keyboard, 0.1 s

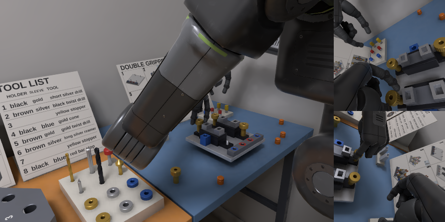R 189 274 916, 0 100 0, -97 0 -23, 21, tips 15 22 124, 15 73 125, 6 44 74, -10 40 66, -22 39 60. L 96 329 764, -1 100 1, -51 1 -86, 5, tips -2 -32 125, 31 -59 125, 7 -45 69, -10 -42 62, -21 -40 56. Base. Camera 425, -2 36 93, 100 4 0

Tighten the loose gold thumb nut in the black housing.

R> x1 L> z7 thumb 5 4 0 index -4 -4 0
